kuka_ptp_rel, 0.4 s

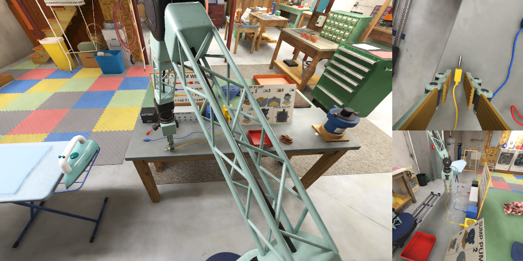R joints -25 53 102 0 25 -79, 743 330 27, 0 0 -100, 97 25 0, 30. Torso joints 191. Camera 62 205 824, 72 -4 -69, -6 -100 0

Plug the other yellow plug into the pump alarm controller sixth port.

PTP_REL {A1 0.00, A2 0.01, A3 -0.08, A4 0.01, A5 0.17, A6 -0.01}
GRIP(0.0)
